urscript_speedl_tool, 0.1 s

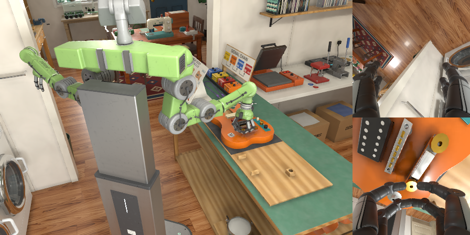R 328 884 1249, -9 99 -11, 76 0 -65, 18, tips 19 -16 130, 18 18 131, -18 5 129, -18 -5 129. L -859 661 1596, -6 84 54, -47 45 -76, 126, tips 18 74 147, 18 -74 147, -18 -74 147, -18 74 147. Base. Camera 966, -3 52 85, 100 5 0

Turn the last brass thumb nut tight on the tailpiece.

speedl(in_tool([-0.002, -0.017, 0.008, 0.16, 0.00, 1.19]), a=5) # right
rq_move(249) # right
set_thumb([0.000, 0.000, 0.000]) # right
set_index([0.000, 0.000, 0.000]) # right
set_middle([0.000, 0.000, 0.000]) # right
set_ring([0.000, 0.000, 0.000]) # right
speedl(in_tool([0.000, 0.000, 0.000, 0.00, 0.00, 0.00]), a=5) # left
rq_move(0) # left
set_thumb([0.000, 0.000, 0.000]) # left
set_index([0.000, 0.000, 0.000]) # left
set_middle([0.000, 0.000, 0.000]) # left
set_ring([0.000, 0.000, 0.000]) # left
set_base([0.000, 0.000, 0.00])
